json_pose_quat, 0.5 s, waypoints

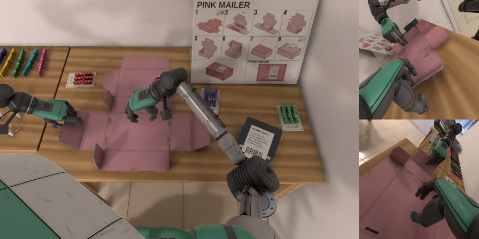R 513 -19 70, 0 1 -100, 0 100 1, 38, tips 15 22 124, 24 75 125, 6 74 125, -10 40 65, -21 39 59. L 505 241 22, 0 -23 -97, 2 97 -23, 30, tips 16 -16 107, 16 -78 108, 6 -43 75, -10 -41 66, -21 -39 60. Base. Camera 110 -143 781, 49 0 -87, 0 -100 0
{"right": {"position": [0.513, -0.019, 0.070], "rotation": [0.001, 0.002, 1.000, 0.004], "gripper": 0.038, "thumb": [0.015, 0.022, 0.124], "index": [0.024, 0.075, 0.125], "middle": [0.006, 0.074, 0.125], "ring": [-0.010, 0.040, 0.065], "little": [-0.021, 0.039, 0.059]}, "left": {"position": [0.505, 0.241, 0.022], "rotation": [0.002, 0.007, 0.993, -0.114], "gripper": 0.030, "thumb": [0.016, -0.016, 0.107], "index": [0.016, -0.078, 0.108], "middle": [0.006, -0.043, 0.075], "ring": [-0.010, -0.041, 0.066], "little": [-0.021, -0.039, 0.060]}, "base": [0.000, 0.000, 0.000]}

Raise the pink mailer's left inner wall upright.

{"right": {"position": [0.514, -0.017, 0.017], "rotation": [0.002, 0.002, 1.000, 0.005], "gripper": 0.040, "thumb": [0.015, 0.019, 0.124], "index": [0.024, 0.074, 0.125], "middle": [0.006, 0.075, 0.125], "ring": [-0.010, 0.041, 0.066], "little": [-0.021, 0.039, 0.060]}, "left": {"position": [0.505, 0.240, 0.021], "middle": [0.006, -0.044, 0.075]}}
